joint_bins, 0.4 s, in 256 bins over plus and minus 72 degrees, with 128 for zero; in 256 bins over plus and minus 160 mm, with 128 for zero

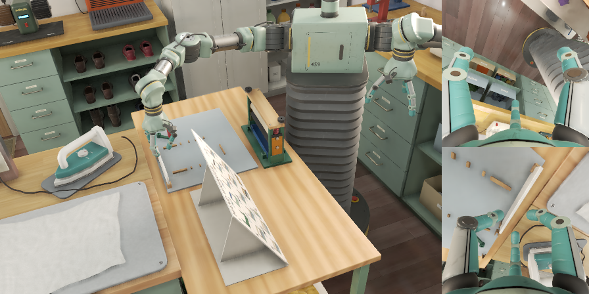R joints 108 57 -119 56 -107 100 -155, 535 -573 1017, 2 -4 -100, 49 -87 4, 45, tips 0 -31 147, 26 15 147, -27 15 146. L joints 108 46 -80 117 -115 131 -63, 400 209 1155, 0 0 -100, 0 -100 0, 142, tips 0 82 147, 71 -41 147, -71 -41 147. Torso joints 400. Base. Camera 1642 -54 1875, -78 -21 -59, -19 98 -9

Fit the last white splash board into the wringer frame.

125 130 130 133 127 122 134 82 128 128 128 128 128 128 128 128 128 128 128 128 128 128 128 128 255 128 128 128 128 128 128 128 128 128 128 128 128 128
